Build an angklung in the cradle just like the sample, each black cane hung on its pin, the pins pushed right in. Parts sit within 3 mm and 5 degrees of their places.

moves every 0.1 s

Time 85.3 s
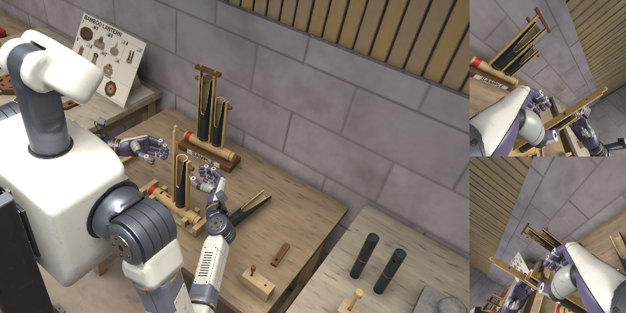C541 R493718483424499565565501576030t515524624i521570625m504569625r488571622l472573609e497733354 L459723506579500439439499421045t515483624i521424625m504423625r488423622l472421609e334706484

R521500484
R520500485 L500500500
R517500487
R513500490
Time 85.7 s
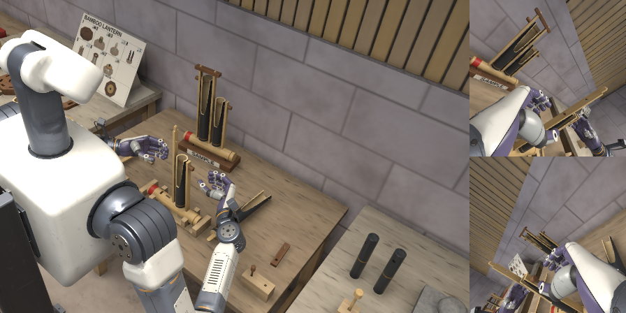C541 R501718476424499565565501576030t515524624i521569625m504569625r488570622l472571609e499731348 L459723506579500439439499421045t515483624i521424625m504423625r488423622l472421609e334706484

R507500494
hold
hold
hold
R504504503500496495500t500488500i500512500m500513500r500512500l500513500 L495504506499496506500t500496500i500505500m500505500r500505500l500504500
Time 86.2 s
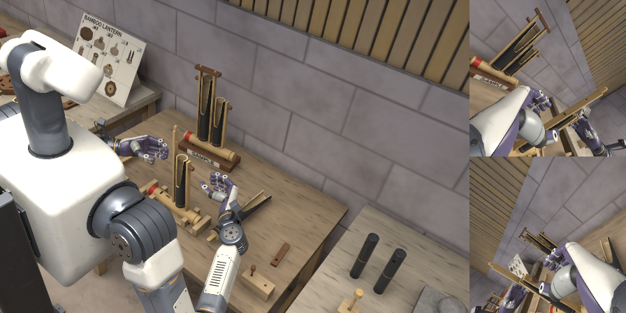C541 R502718475424499565565501576030t515524624i521569625m504569625r488570622l472571609e499731347 L459723506579500439439499421045t515483624i521424625m504423625r488423622l472421609e334706484

R507509506500491489500t500487500i500513500m500514500l501512500 L490508512499492511500
R510511509501489485500r500511500 L486510516498489515500t500496500m500505500r500505500l500504500
R510512509501488484500l500504500 L485511517498488516500t500497500i500505500m500505500r500505500l500505500
R510512509501488483500 L485511517497488517500t500497500m500504500l500505500
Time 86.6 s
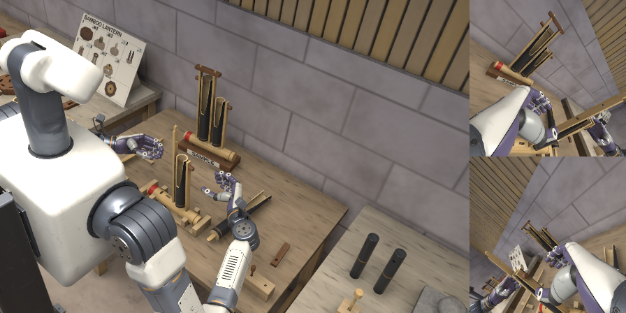C541 R505722477417513555554490584056t515512624i521582626m504582625r488582622l473584609e506730354 L455727512585514450451488414035t515479624i521429625m504429625r488429622l472426609e328696488

R510512508501488483500 L485511517497488517500t500497500
R509512508500488483500 L486511517497488518500t500497500e495463520
R509511508500488484500 L486512517498489518500t500501500e499466519
R509511509501488484500 L485513517498489518500t500494499i499504499m500502499e501470517
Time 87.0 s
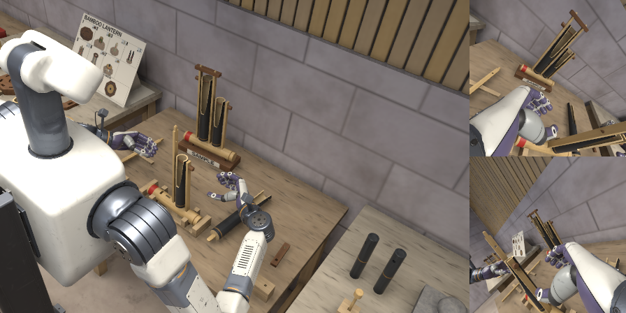C541 R508727479414530542538481591056t515511624i521582626m504583625r488583622l472585610e514728362 L451731519587530461467478408030t515476624i521432625m504432625r488431622l472429609e326683495

R509511509501488484500 L485512518498488517500t500498500i499500500m500501500
R509512508500488483500 L485512518497488517500t500493499i500503499m500501500
R509512508500488483500 L486511518497488517500t500502501i500498501m500499501
R509512508501488483500 L487511517498488518500t500495499i500503500m500501500
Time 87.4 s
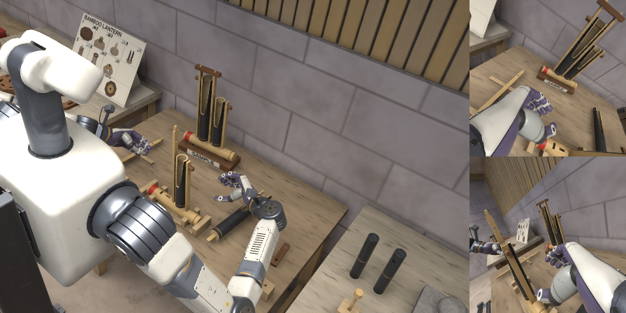C541 R513733482418551526515474596056t515511624i521582625m504583625r488583622l472585610e521724371 L444737527582552475491469405024t515472624i521434625m504433625r488431622l472429609e328675500

R508511509501488484500 L487511517498489518500t500502501i500498501m500499500
R508511509501488483500 L487512517497489517500
R507512509501488483500 L487512518497488517500m500499500
R507512508501488483500 L488512518498488517500i500499500
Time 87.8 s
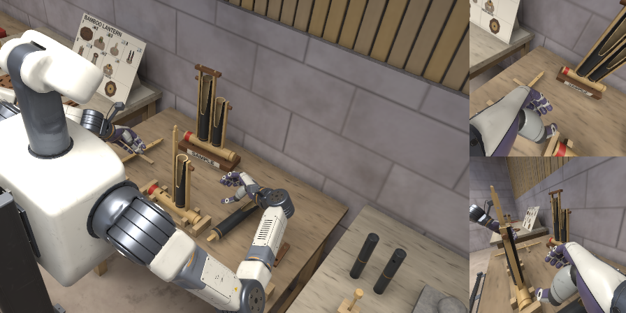C541 R516738485428568514493473596056t515511624i521582626m504583625r488583622l472585610e526719380 L439743535571570486514467407027t515474624i521433626m504432625r488431622l472429609e331676502

R507512508500488484500 L488511518498488517500
R507512508500488484500 L488512518498488517500
R507512508501488484500 L488512518498488517500
R507512508501488483500 L488512518497489517500
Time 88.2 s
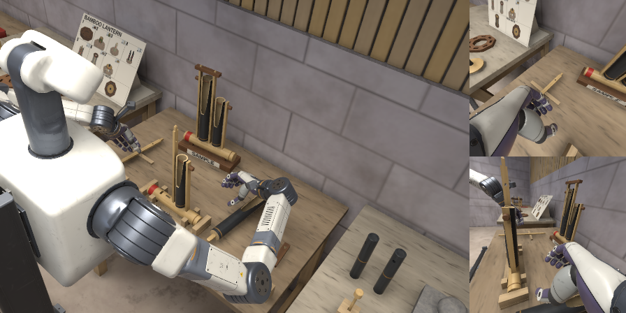C541 R519743487441581504474476594056t515511624i521582625m504583625r488583622l472585610e530715388 L434747541557582494533470410027t515474624i521432626m504432625r488431622l472429609e338680506

R507512508501488483500 L488512518497488517500
R506512508501488483500 L489512519498488517500
R506512508501488484500 L489513518498488518500
R506513508501488483500 L489513519498488518500e530509512
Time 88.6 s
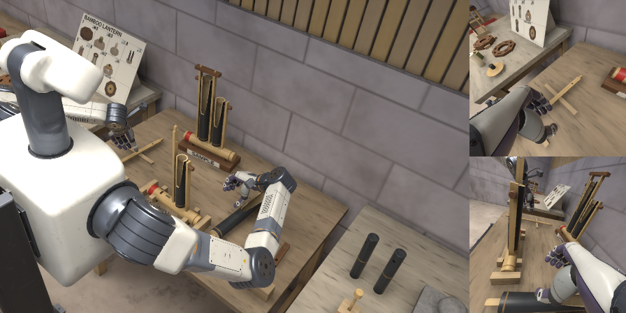C541 R523748490461592496454484588056t515511624i521582625m504583625r488583622l472585610e531711396 L429752549537593499553478418027t515474625i521432626m504432625r488431622l472429609e347685509

R507513507501488483500 L488514519497488517500
R506513507501488483500 L488513519498488517500
R506513507501488484500 L489513518498489517500e532507510
R506513507500488484500 L491511516498490515500e531504510
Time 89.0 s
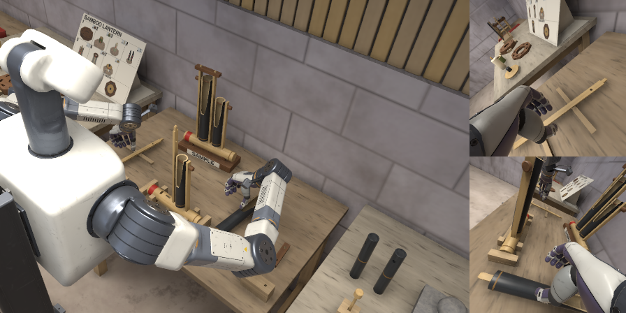C541 R527755493486599491437498577056t515511624i521582625m504583625r488583622l472585610e532707402 L423759558511599501571492430027t515474625i521432626m504432625r488431622l472429609e360688513

R506513507501488484500 L492509513498492512500
R505511506501489486500 L495505507499495507500
R504509504501491488500
R502505503
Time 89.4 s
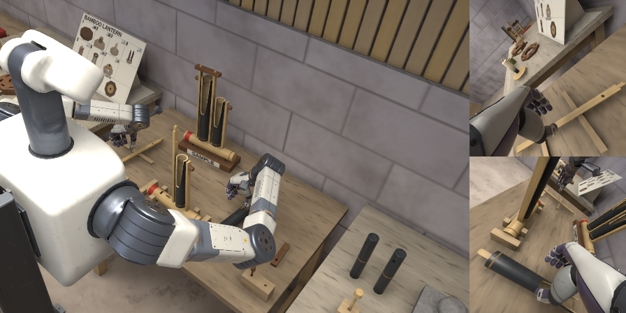C541 R529759495504599491427510568056t515511624i521582625m504583625r488583622l472585610e531705406 L421761561500600499576500435027t515474625i521432626m504432625r488431622l472429609e366689515

hold
hold
hold
R501510498500500499500 L500511501
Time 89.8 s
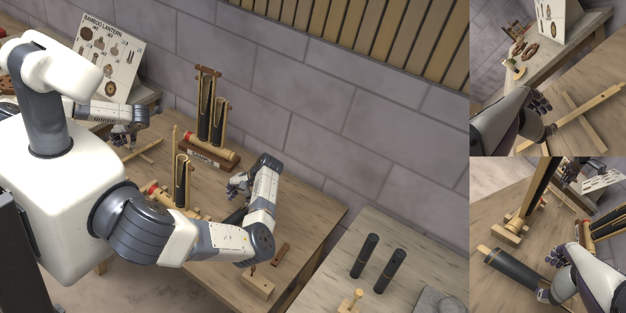C541 R530760495509599491426512566056t515511624i521582626m504583625r488583622l472585610e531705407 L421761561500600500576500435027t515474625i521432626m504432625r488431622l472429609e366689515

R502519498 L500522501
R502525497499501499500 L501529500
R503523498499501499500 L501528501
R502519498 L500523501
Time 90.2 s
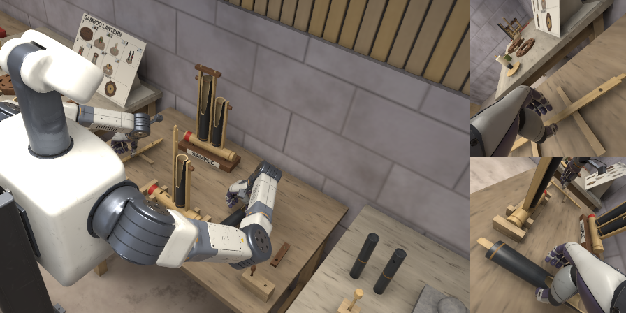C541 R531769494510599490427514567056t515511624i521582625m504583625r488583622l472585610e529707407 L421772562500600499576500435027t515474625i521432626m504432625r488431622l472429609e369693513

R501514499 L500516500
R501511499 L500512500
R501511499 L500511499
R502511499 L500508500
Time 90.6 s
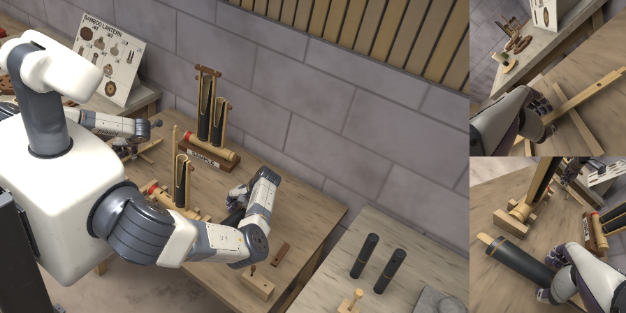C541 R531774494510599490427514566056t515511624i521582625m504583625r488583622l472585610e528708408 L421777561500600500576500435027t515474625i521432626m504432625r488431622l472429609e371696512

R501510499
R501506499
hold
hold
hold
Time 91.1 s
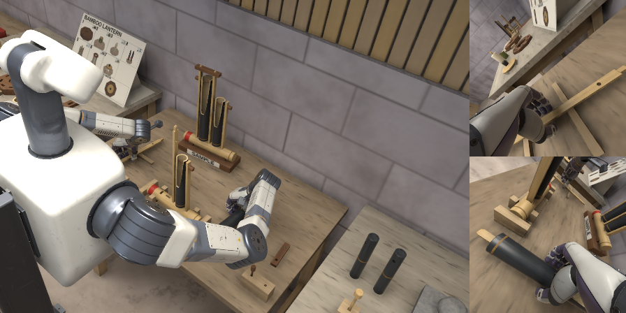C541 R532776493510599490427514567056t515511624i521582626m504583625r488583622l472585610e527708408 L421777562500600500576500435027t515474625i521432626m504432625r488431622l472429609e371696512

Rt502515500i500488500m500490501
hold
Ri500488500m500489501
Rt502510499i500490499m500490499
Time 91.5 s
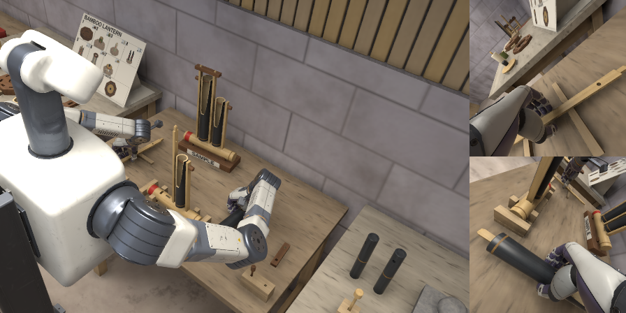C541 R532776493510599490427514566040t516519625i521574626m504574627r488583622l472585610e527708408 L421777562500600500576500435027t515474625i521432626m504432625r488431622l472429609e371696512

Rt502515499i500488499m501487498
hold
Rt501517498i499491499m501491498
Rt500518497m500493498
hold
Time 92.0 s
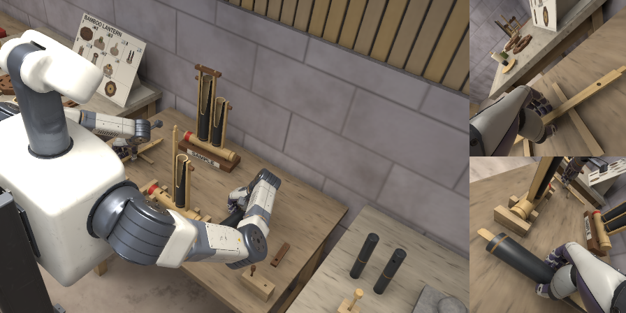C541 R532776493510599490427514566039t517518626i521571627m504571627r488583622l472585610e527708408 L421777562500600500576500435027t515474625i521432626m504432625r488431622l472429609e371696512

hold
Lt501492500i500508500m500509500
hold
Lm500507500
hold
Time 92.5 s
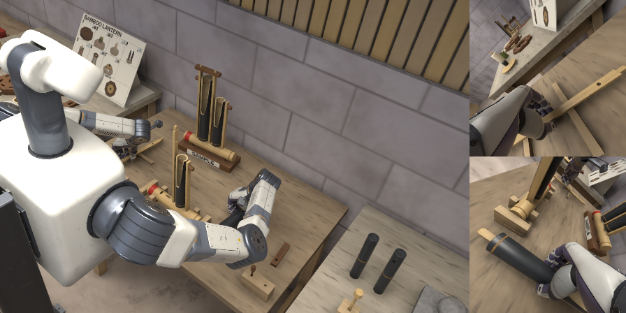C541 R532776493510599490427514566039t517518626i521572627m504571627r488583622l472585610e527708408 L421777562500600500576500435014t516468625i521439626m504439625r488431622l472429609e371696512

Lt500496500i500502500m500503500
Lt500494499i500504499
Lt499493498i500505498m501504499
Lt499492497i500505498m501505498
Lt499490496i500506497m501505497
Lt500489496m500505497
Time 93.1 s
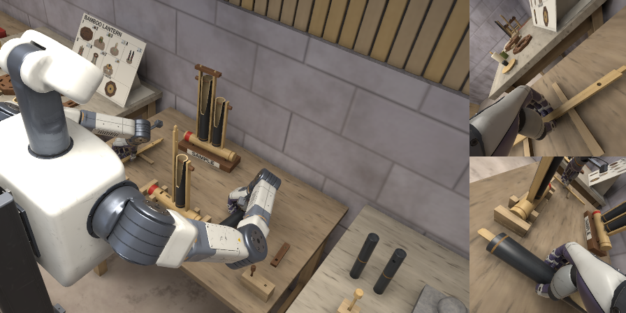C541 R532776493510599490427514566039t517518626i521572627m504571627r488583622l472585610e527708408 L421777562500600500576500435012t515467624i521441625m505441625r488431622l472429609e371696512

hold
hold
R500492500 L500492500
R500483500 L500482500
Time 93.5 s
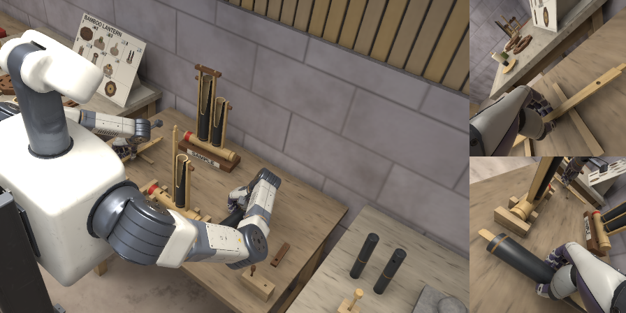C541 R532774494510599490427514566039t517518626i521572627m504571627r488583622l472585610e527708408 L421775562500600500576500435012t516467624i521441625m504441625r488431622l472429609e371696512

R500472500 L500471500e492486506
R500467500 L500467499
R500470500 L500471500
R500478500 L500479500
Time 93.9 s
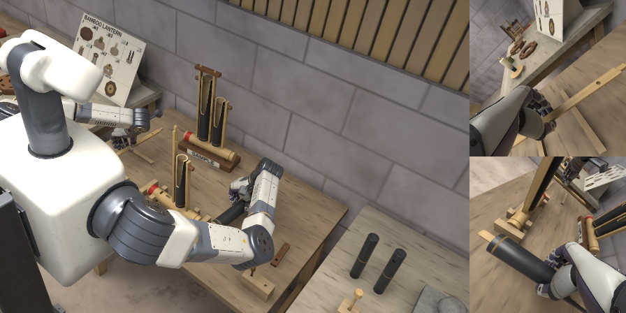C541 R532764494511599490427514566039t517518626i521572627m504571627r488583622l472585610e530706406 L421765561500600500576500435012t516467624i521441625m504441625r488431622l472429609e368691514

R500488500 L500489501
hold
hold
hold
R497490500501500499500 L502495495501504495500
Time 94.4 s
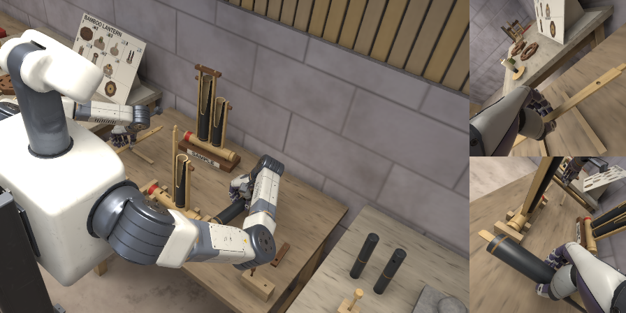C541 R532761494510599490427514567039t517518626i521572627m504571627r488583622l472585610e531705406 L421762562500600500576500435012t516467624i521441625m504441625r488431622l472429609e367690514

R495477499502500498500e509495493 L503489491502509489500
R491462498504500497500 L502484488502511485500
R488452498505499496500 L502483487502512483500
R486447498505499496500 L503484487502512483500
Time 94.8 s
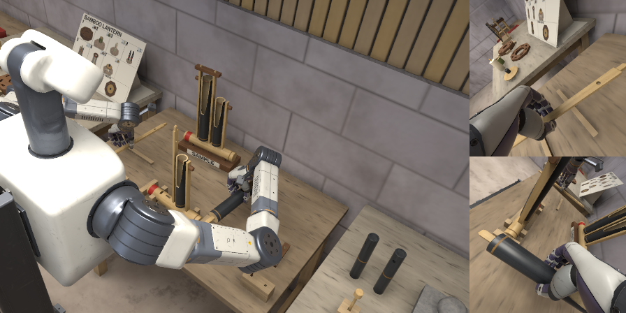C541 R529748493515599495427514567039t517518626i521572627m504571627r488583622l472585610e535703402 L423757558518598501566489426012t516467624i521441625m504441625r488431622l472429609e355686512

R486445498505499496500 L503485488502513483500
R487444499505500496500 L503486489502513483500
R486443499506499495500 L503485488502513483500
R485444498506499495500 L503485488502512483500
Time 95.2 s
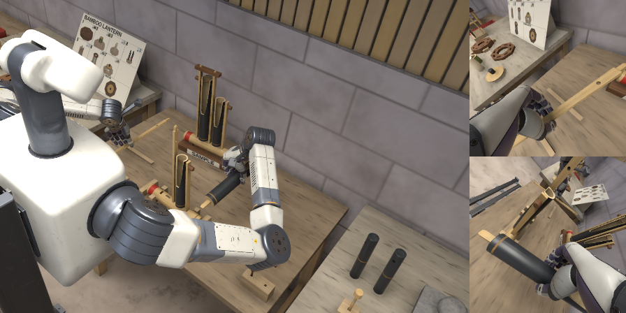C541 R524726493521598502427514567039t517518626i521572627m504571627r488583622l472585610e539698401 L425751553539592498548477415012t516467624i521441625m504441625r488431622l472429609e341680508

R484444497506499495500 L503485488502512483500
R481445498507499494500 L503485489502512483500
R476448497509499492500 L504485490502512483500
R470452497512498490500 L504486489502513483500
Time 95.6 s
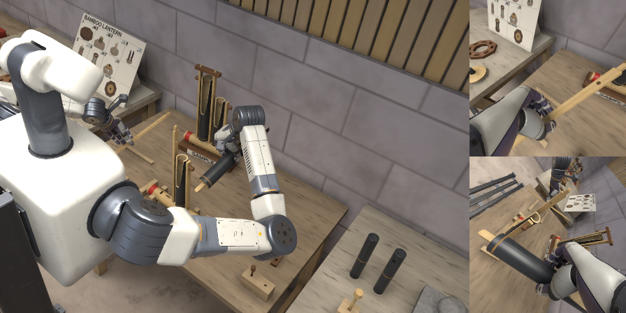C541 R518707493528595510428514568039t517518626i521572627m504571627r488583622l472585610e542692404 L426745549556582492530471409012t516467624i521441625m504441625r488431622l472429609e331673503

R466456496513498488500 L504486489502513483500
R464462495514498487500 L503486489502512483500
R463468495515498487500 L504486489502512483500
R462473496516498488500 L504486489502512483500
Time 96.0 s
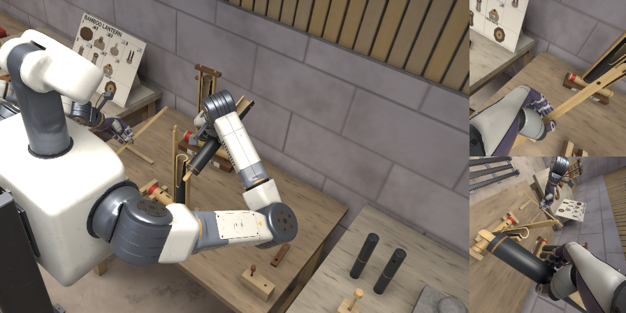C541 R505690493544586527428515568039t517518626i521572627m504571627r488583622l472585610e541687410 L429739544571568483507468405012t516467624i521441625m504441625r488431622l472429609e325667499

R464478496515498488500 L504488490502512484500
R474486497510499491500 L503491493501509488500
R485492498506499495500 L502494496501505493500
R492496499503499497500 L502496498501503496500
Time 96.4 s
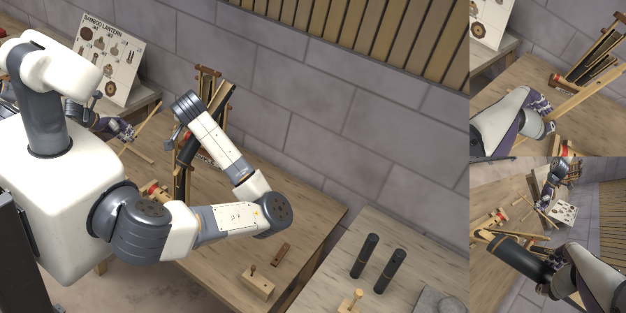C541 R493682492555572542429514569038t517518626i521572627m504571627r488583622l472585610e539685415 L430734540580553473487470405012t516467624i521441625m504441625r488431622l472429609e323664498

R493498499503499498500 L502498497500503497500
R492498499503500497500 L501497497500503496500
R492497499503500497500 L500497498500502496500
R492496499503499497500 L501497498501502496500
